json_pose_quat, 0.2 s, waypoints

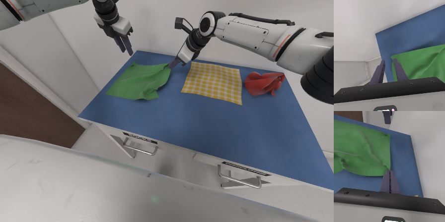R 651 123 814, 31 53 -79, 95 -20 23, 2. L 653 354 858, 40 9 -91, -18 -97 -18, 33. Base. Head 14 54. Camera 141 18 1144, 57 14 -81, 25 -97 0
{"right": {"position": [0.651, 0.123, 0.814], "rotation": [0.105, -0.713, -0.622, -0.307], "gripper": 0.002}, "left": {"position": [0.653, 0.354, 0.858], "rotation": [0.070, -0.972, 0.105, -0.200], "gripper": 0.033}, "base": [0.000, 0.000, 0.000], "head": [0.248, 0.948]}

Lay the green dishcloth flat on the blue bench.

{"right": {"position": [0.652, 0.123, 0.814], "gripper": 0.003}, "left": {"position": [0.649, 0.351, 0.862], "rotation": [0.060, -0.978, 0.066, -0.189]}, "head": [0.247, 0.948]}
